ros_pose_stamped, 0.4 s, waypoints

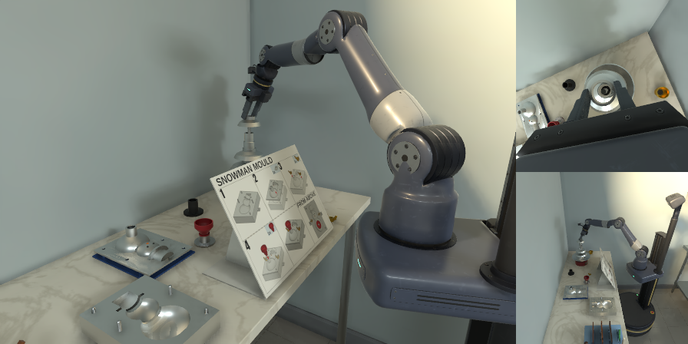R 541 -504 338, 40 -22 -89, -47 -88 0, 45. Base. Camera 256 715 504, 19 -94 -29, -98 -20 0
pose: {position: {x: 0.5412, y: -0.5042, z: 0.3383}, orientation: {x: 0.943, y: -0.238, z: 0.226, w: 0.057}}
gripper: {position: 0.0451}
base: {forward: 0.0000, left: 0.0000, turn_left: 0.000}

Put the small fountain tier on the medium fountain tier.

pose: {position: {x: 0.5420, y: -0.5033, z: 0.3161}, orientation: {x: 0.942, y: -0.239, z: 0.230, w: 0.054}}
gripper: {position: 0.0351}
base: {forward: -0.0002, left: 0.0001, turn_left: 0.000}
